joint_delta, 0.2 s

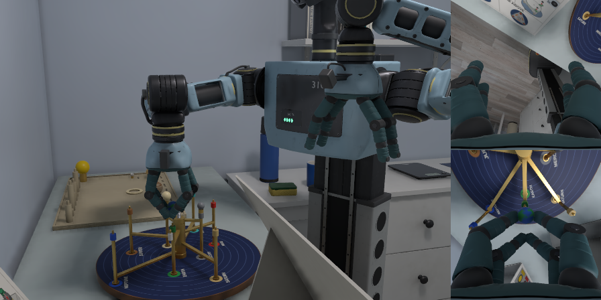R joints 83 11 -75 71 79 -100 -74, 528 -20 167, 0 0 -100, -67 74 0, 16, tips 19 -16 131, 19 16 131, -19 6 130, -19 -5 130. L joints 114 69 -85 120 -68 109 -35, 371 263 307, 0 0 -100, 0 -100 0, 112, tips 19 66 131, 19 -66 131, -19 -66 131, -19 66 131. Torso joints 720. Base. Camera 1007 615 448, -69 -70 -21, -71 70 0

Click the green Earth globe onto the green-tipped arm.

R500500500500499502500485t500509497i500484494m500487493r500514492 L500501500500500500499500 B500500500
